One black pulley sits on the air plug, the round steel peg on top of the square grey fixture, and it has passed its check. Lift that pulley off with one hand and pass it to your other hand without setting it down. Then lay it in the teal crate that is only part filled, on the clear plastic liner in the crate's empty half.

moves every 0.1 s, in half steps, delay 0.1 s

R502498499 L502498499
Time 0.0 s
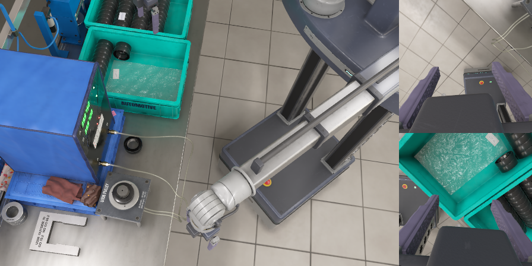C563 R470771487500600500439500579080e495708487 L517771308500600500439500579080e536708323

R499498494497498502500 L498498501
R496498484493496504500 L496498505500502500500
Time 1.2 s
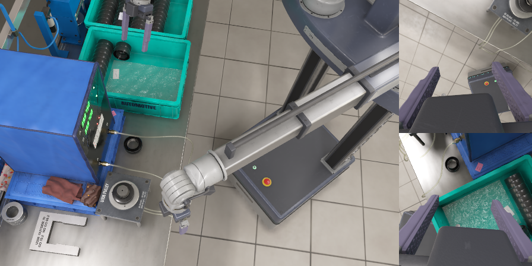C563 R460762454483586451419517557080e496708485 L497771321499600500460500592080e520708334

R497448429465482515500 L448498534499520503500
R499444432466482517500 L447498537499520503500
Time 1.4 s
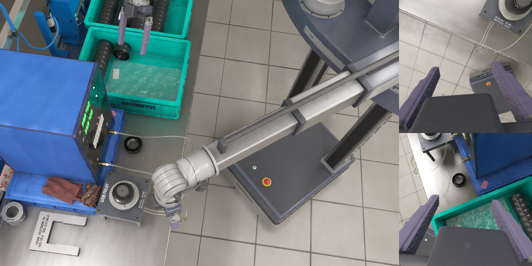C563 R459757447482578440415519550080e495708485 L492771324498600500467500594080e515708337

R502440435466484517500 L449498536501520502500
R504436438466484517500 L447498537501520502500
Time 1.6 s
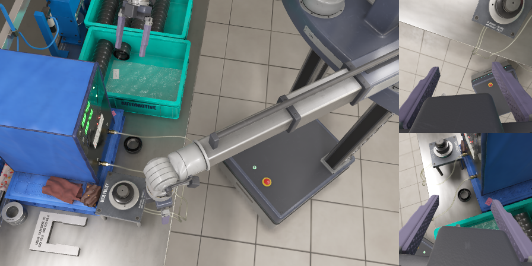C563 R459752440482570431412519542080e496708484 L487771328497600500474500596080e511708340

R509432442466484517500 L449496536501520502500
R511430446466484517500 L447498537499520503500
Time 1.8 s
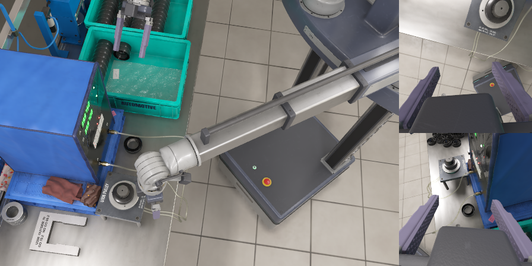C563 R460746434482560422408519535080e496708484 L481771331497600500480499598080e506708342

R514428451465484515500 L449498536499520503500
R517426453465482515500 L447498537499520503500
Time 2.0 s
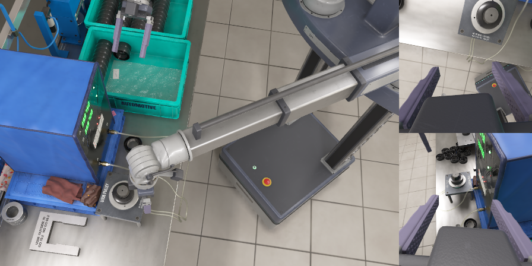C563 R461739429484549415406517528080e496708484 L476771335496600500487499599080e501708345

R520424459466482517500 L447498537498522501500
R523422464466482517500 L449498536498520501500
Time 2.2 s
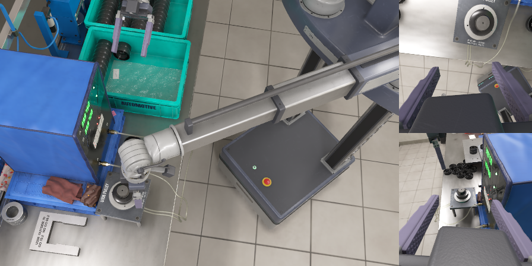C563 R462732425487538409403515520080e496708483 L470771338496600500494500600080e496708348

R528420468464484518500 L450496537501520502500
R531420473466484517500 L452496534501518502500
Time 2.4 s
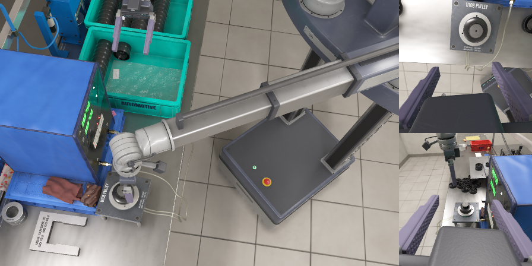C563 R465725422490527404401511513080e496708483 L465771342496600500501500600080e491708351

R534422479466484517500 L459496530501516502500
R532424484467484514500 L465498524499514503500
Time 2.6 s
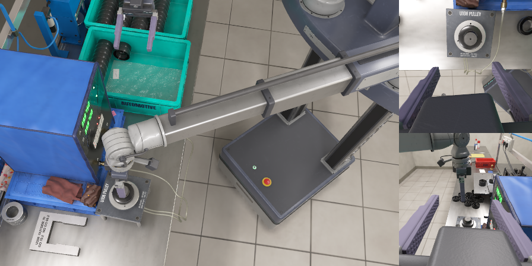C563 R467719420493518402401508508080e496708483 L461770345495600501506500600080e489708353

R529438491473486513500 L478498517501510502500
R522454494480490509500 L486498512500506500500
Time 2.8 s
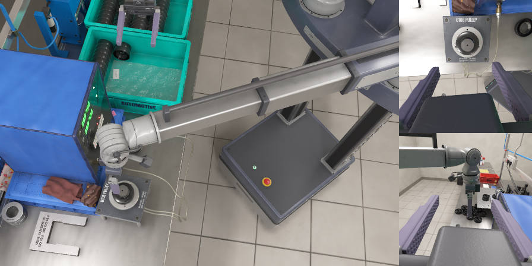C563 R470711419499505400400502501080e496708482 L458770347495600501511500599080e485708355

R514472497490494506500 L494498506500504500500
hold
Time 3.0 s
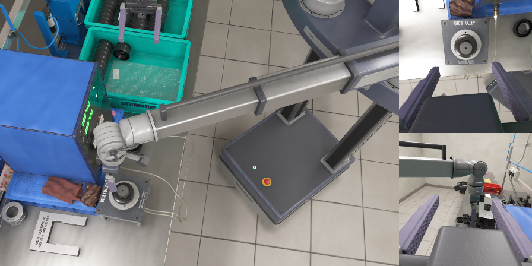C563 R472709418501501400400500499080e496708482 L457770348495600501512500599080e484708356

R504494500498500501500
hold
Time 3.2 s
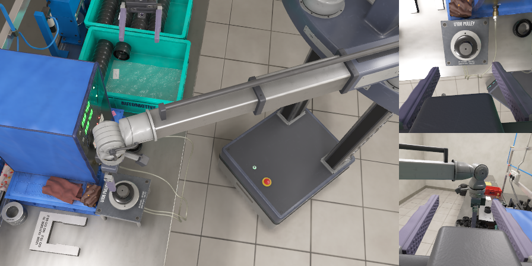C563 R472708418501500400400500499080e496708482 L457770348495600501513500599080e484708356

hold
hold
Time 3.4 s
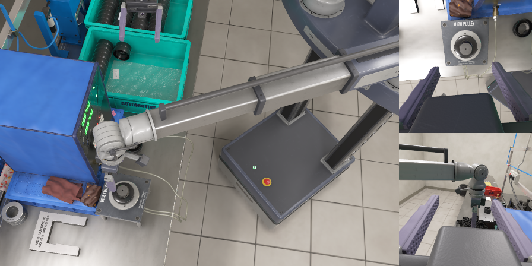C563 R472708418501500400400500499080e497708482 L457770348495600501513500599080e484708356

hold
R503496498
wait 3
R503502498 L503502501
R503512498e497514499 L503512501e500514500
R504526500e497530499 L502526499e498530501
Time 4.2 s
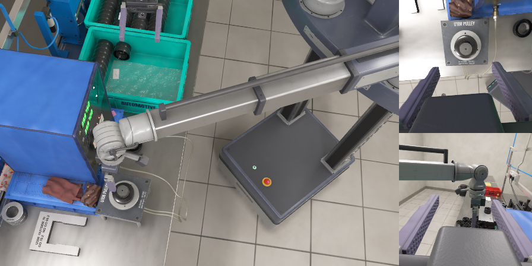C563 R472708418501500400400500499080e497709482 L457771348495600501513500599080e484709356

R503540501e498540501 L502542499e498540501
R503554501e498548501 L502554499e498548501
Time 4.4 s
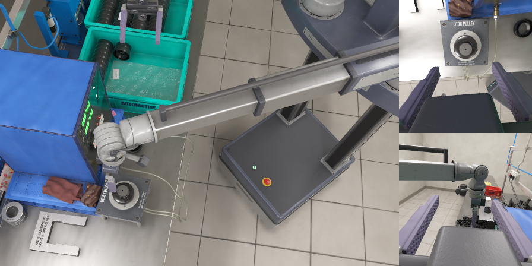C563 R472712418501500400400500499080e497713482 L457774348495600501513500599080e484713356

R502560499e497550499 L503562501e498550501
R502558499e497548499 L502560499e498548501
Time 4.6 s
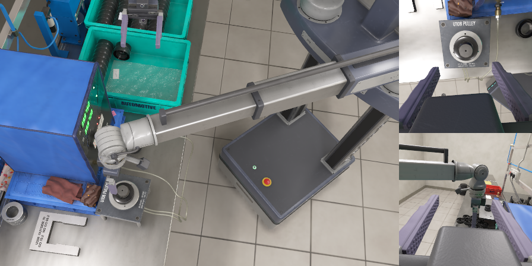C563 R472717418501501400400500499080e497718482 L457779348495600501513500599080e484718356

R502552499e497548499 L502558499e498548501
R502550499e497548499 L502558499e500548500
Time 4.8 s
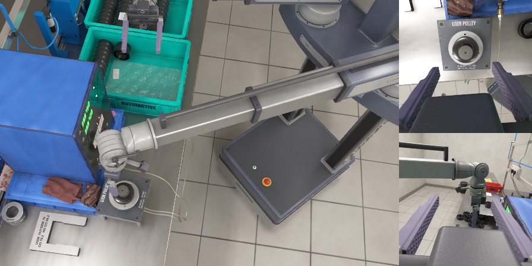C563 R472723418501502400400500499080e497723482 L457784348495600501513500599080e484723356

R503550501e498548501 L503558501e500548500
R503552501e498548501 L503558501e500548500
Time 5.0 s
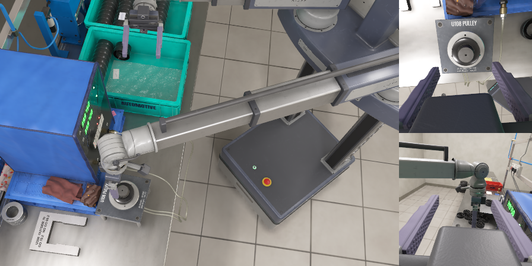C563 R472728418501501400400500499080e497728482 L457789348495600501513500599080e484728356

R504550500e498548501 L502558499e500548500
R503550498e497548499 L502558499e498548501
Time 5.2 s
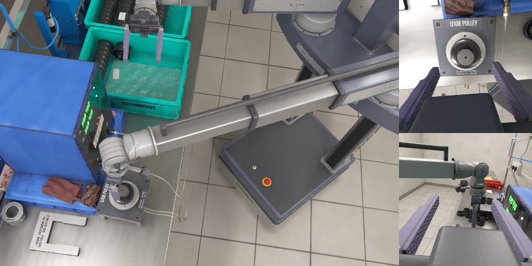C563 R472733418501502400400500499080e497733482 L457794348495600501513500599080e484733356

R502544499e497548499 L502552499e500548500
R502532499e497544499 L503540501e503544501
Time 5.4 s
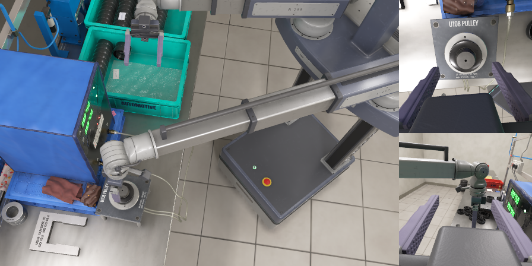C563 R472738418501501400400500499080e497738482 L457799348495600501513500599080e484738356

R503516501e497526499 L502524499e500526500
hold
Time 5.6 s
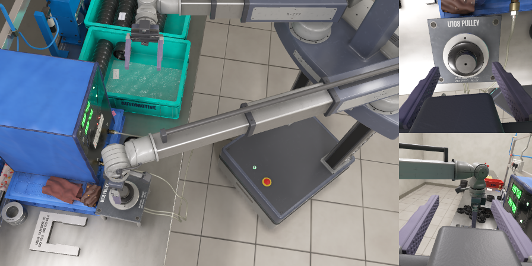C563 R472741418501500400400500499080e497741482 L457803348495600501513500599080e484741356

L502496499
hold
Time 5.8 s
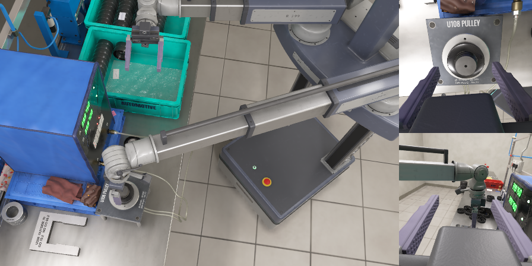C563 R472741418501500400400500499080e497741482 L457804348495600501513500599080e484741356

R502498499
hold
R502500499 L503500501
R503510498e497512499 L503510501e500512500
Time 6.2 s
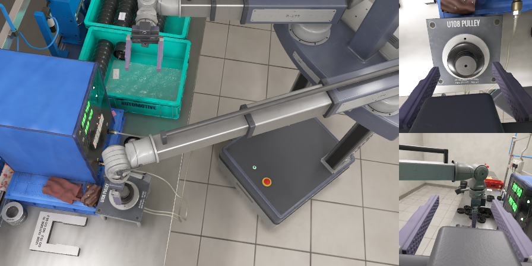C563 R472741418501500400400500499080e497741482 L457804348495600501513500599080e484741356

R503526498e497530499 L503528501e500530500
R503544501e498544501 L502544499e498544501
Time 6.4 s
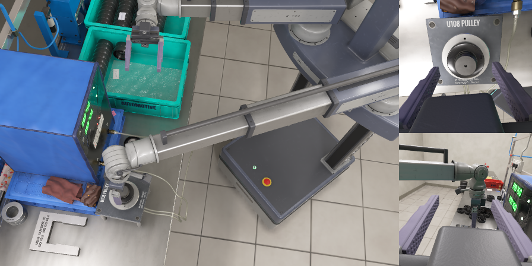C563 R472742418501500400400500499080e497742482 L457804348495600501513500599080e484742356

R503552501e498550501 L502554499e498550501
R503550501e498550501 L502552499e498550501
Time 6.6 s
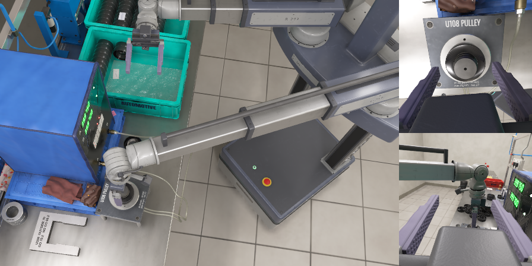C563 R472746418501500400400500499080e497746482 L457809348495600501513500599080e484746356

R502540499e497544499 L502542499e500544500
R502522499e497528499 L502524499e500528500
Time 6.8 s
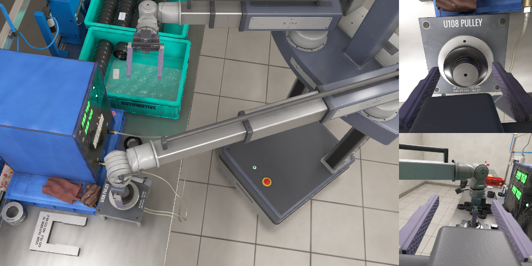C563 R472752418501500400400500499080e497751482 L457814348495600501513500599080e484751356

hold
hold
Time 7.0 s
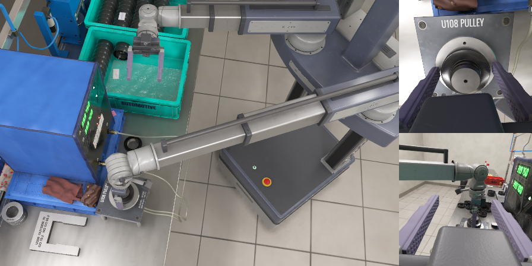C563 R472755418501500400400500499080e497754482 L457817348495600501513500599080e484754356

L503496501500500500478
hold
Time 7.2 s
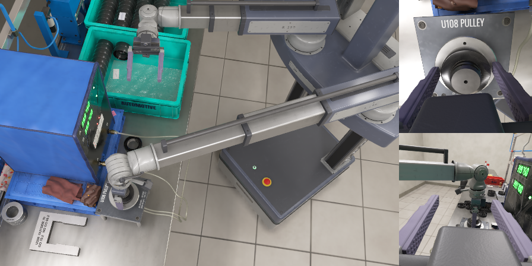C563 R472755418501500400400500499080e497754482 L457817348495600501513500599080e484754356

hold
hold
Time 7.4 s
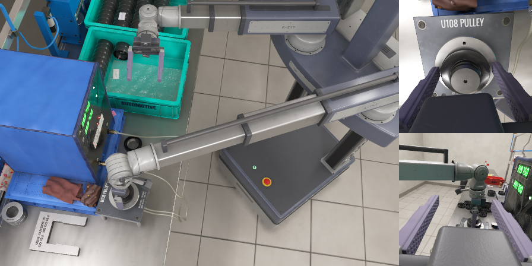C563 R472755418501500400400500499080e497754482 L457817348495600501513500599080e484754356

hold
hold
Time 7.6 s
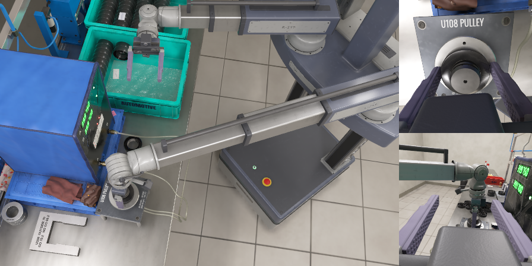C563 R472755418501500400400500499080e497754482 L457817348495600501513500599070e484754356

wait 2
R502496499 L502496499
R502484499e497488499 L502484499e500488500
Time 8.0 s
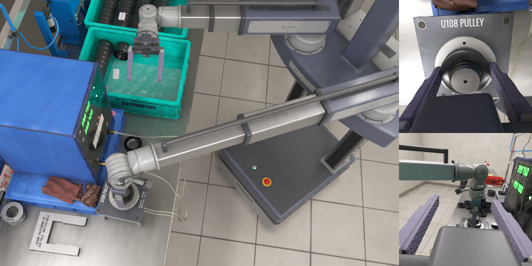C563 R472755418501500400400500499080e497754482 L457817348495600501513500599070e484754356

R502466499e497470499 L502468499e500470500
R503450501e498458501 L502450499e500458500
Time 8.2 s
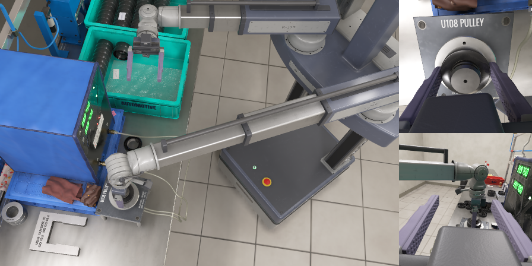C563 R472754418501500400400500499080e497754482 L457817348495600501513500599070e484754356

R504442500e498452501 L502440499e502452499
R503442501e498450501 L502440499e502450499
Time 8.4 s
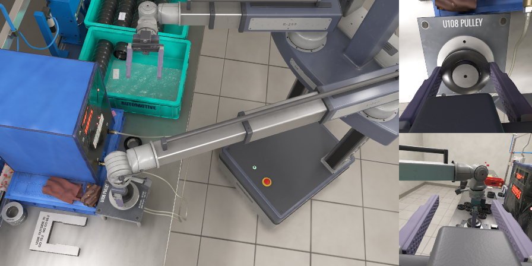C563 R472750418501500400400500499080e497750482 L457812348495600501513500599070e484750356

R502452499e497452499 L502448499e500452500
R502468499e497468499 L502464499e500468500
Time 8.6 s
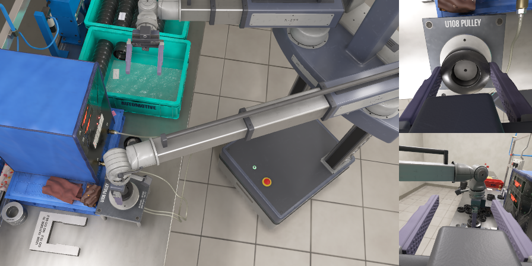C563 R472743418501499400400500499080e497742482 L457806348495600501513500599070e484742356

hold
hold
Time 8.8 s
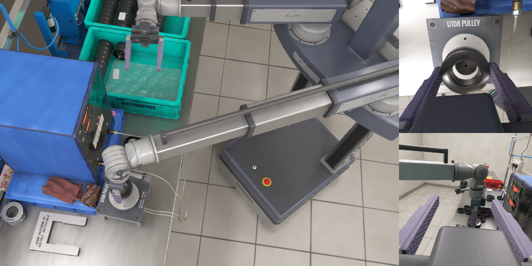C563 R472740418501500400400500499080e497740482 L457803348495600501513500599070e484740356

hold
L505498513507500501500
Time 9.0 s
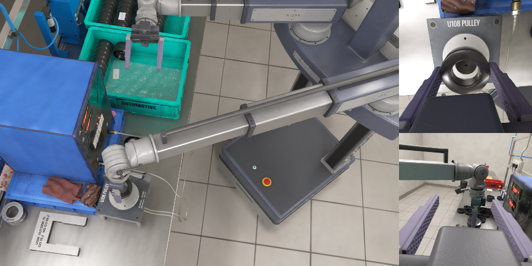C563 R472741418501500400400500499080e497740482 L457803348495600501513500599070e484740356

L509496532513498499500
L513492557525498500500
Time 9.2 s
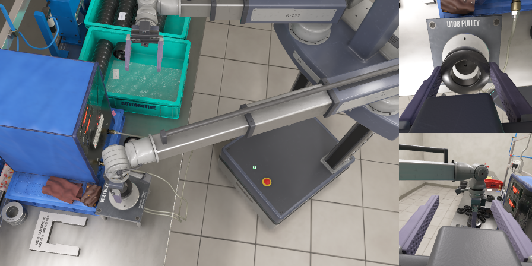C563 R472741418501500400400500499080e497740482 L457803349495600504513497599070e484740356

L518488577534498499500
L521482587542498497500
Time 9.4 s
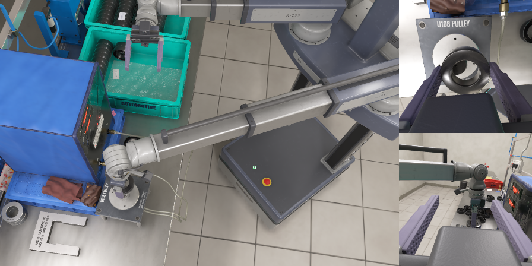C563 R472741418501500400400500499080e497740482 L458803356495599512512488599070e485740357

L520474589544496496500
L519468588545496498500
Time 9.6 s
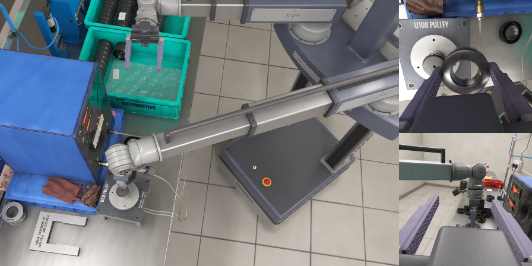C563 R472741418501500400400500499080e497740482 L460801364496596526511474596070e487740357

L520460585543498499500
L521454582545498498500
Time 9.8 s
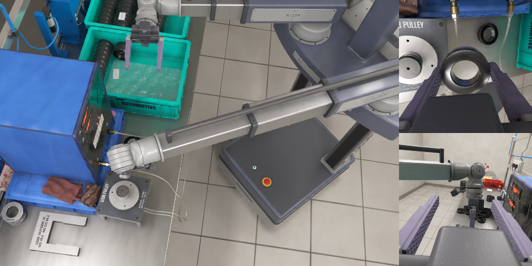C563 R472741418501500400400500499080e497740482 L462798373496592540509460591070e488740357

L519448579545498498500
L517442575545496498500
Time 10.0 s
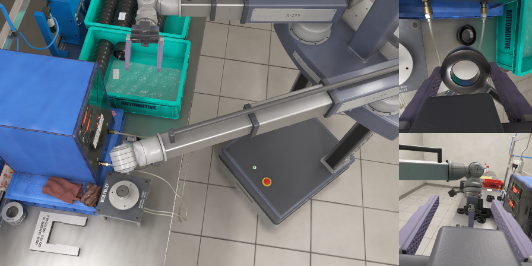C563 R472741418501500400400500499080e497740482 L464794381497585553508447585070e490740357

L517438571543496499500
L517432566543496499500
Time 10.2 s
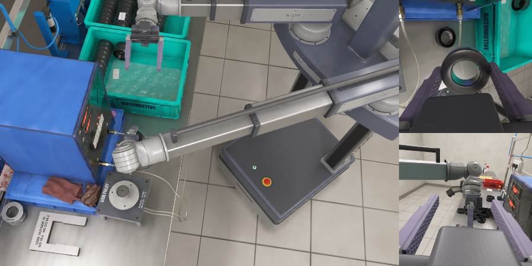C563 R472741418501500400400500499080e497740482 L465788389497576565507435576070e491740357

L516428562545498498500
L515424556544498496500
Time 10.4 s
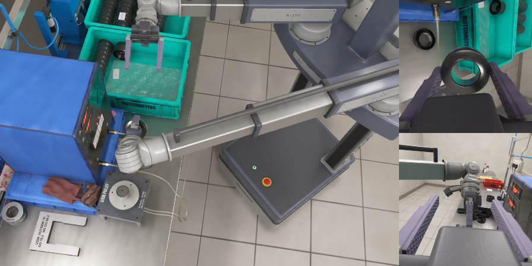C563 R472741418501500400400500499080e497740482 L466784394496569573506427569070e492740357

L515418551544498496500
L514416545545496498500
